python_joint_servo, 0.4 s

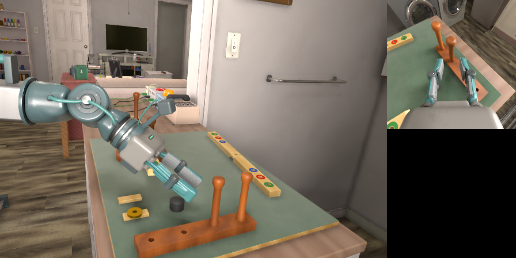R joints 17 88 82 88 -28 -35 -147, 807 -293 105, 68 -49 -55, -58 -82 0, 36. Torso joints 616. Camera 623 -685 353, 40 86 -31, 91 -40 7
arm.servo_j([0.293, 1.528, 0.082, 0.088, -0.483, -0.616, -2.559])
arm.gripper.move(0.036)
torso.move(0.616)

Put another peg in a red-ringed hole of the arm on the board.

arm.servo_j([0.309, 1.513, 0.087, 0.093, -0.447, -0.581, -2.604])
